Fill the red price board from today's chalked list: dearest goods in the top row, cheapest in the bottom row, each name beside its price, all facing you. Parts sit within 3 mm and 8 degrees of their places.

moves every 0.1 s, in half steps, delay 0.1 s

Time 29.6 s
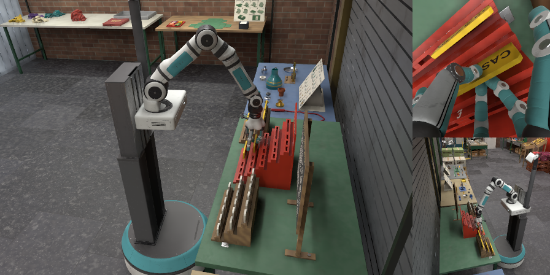C532 R555757644504600499597496477008t500489647i590471645m507510647r493510647l410471645e493611643

Rt500499499
Rt500497499m502502499r498502499
Rt500494499i509497495m503504499r497504499l491497495
Rt500495500i516495491m503503500l487496492
Ri516495490m502502501r498502501l484495489
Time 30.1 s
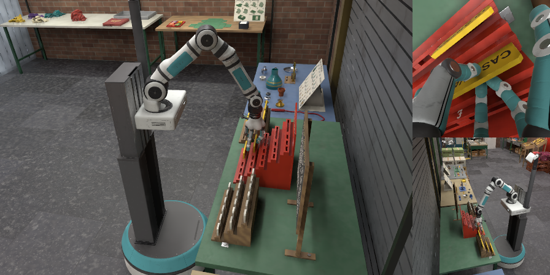C532 R555757644504600499597496477016t500484646i594470643m509513646r491513646l406469643e493611643

R497496498i514495490l486496489
R498482499i509497493l489497492
R498468499i506498495
R497456500i503499497l496499497
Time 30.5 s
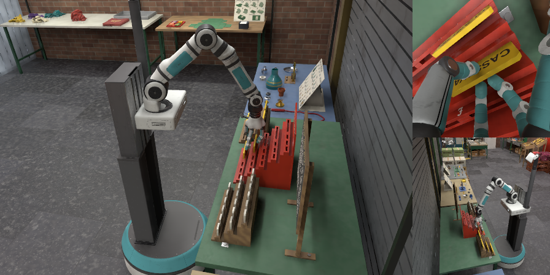C532 R555755644504600499597496477020t500482646i611464631m511514647r489514647l390464631e493611643

R496450505
R502436521498500499500
R505430544i502499498
R510442572i503499497
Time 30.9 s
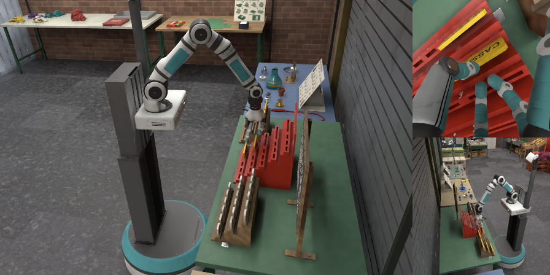C532 R556743647505600498597495478020t500482646i611464631m511514647r489514647l387464629e486605644

R511464593501500498500
R513486604i501500499
R515496605500500497500i501500499
R515502605
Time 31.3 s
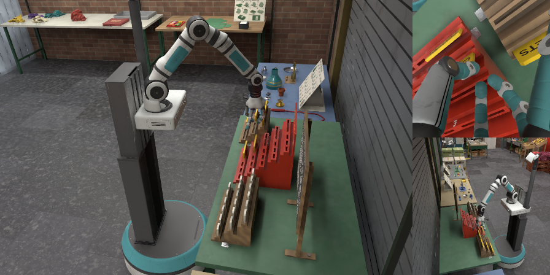C532 R559737668505600498597494477019t500482646i612464630m511514647r489514647l387464629e483603652

R512502605i502499498
R512502605502500497500
R514502607
R514502607501500496500
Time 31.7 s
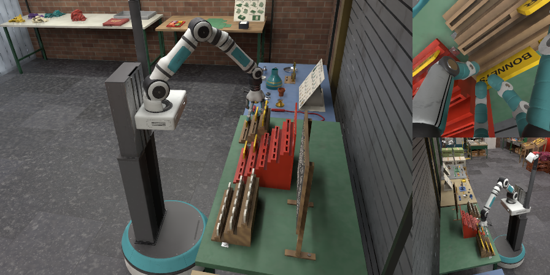C532 R562738691507600498597493477019t500482646i612463630m511514647r489514647l387464629e485607663

R513502604
R513504604
R513510604501500498500
R512528595501500496500
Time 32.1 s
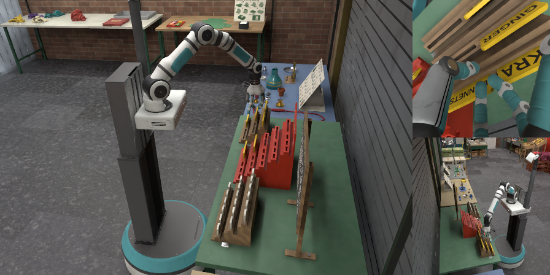C532 R565739714508600497597491477019t500482646i613463629m511514647r489514647l387464629e488615674

R509544579
R505552548
R502552521
R499540504
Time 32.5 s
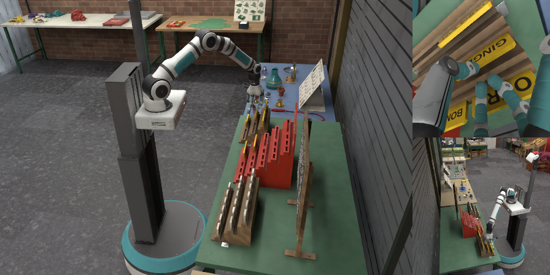C532 R567749728510599497597490477019t500482646i613463629m511514647r489514647l387464629e491626683

R498528499
R497522498
R497520498
R497512498
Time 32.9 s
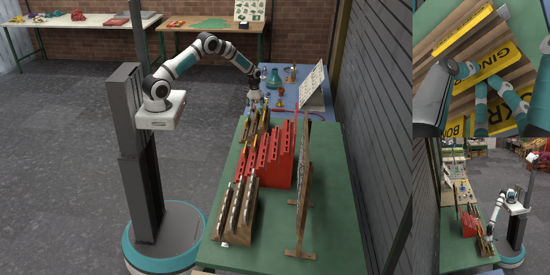C532 R568756729510599497597490477019t500482646i613463629m511514647r489514647l387464629e493631685

hold
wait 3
Rt500502501m498498500r502498500
Rt500504501m497496500r504496500
Rt500505500m496495500r504495500
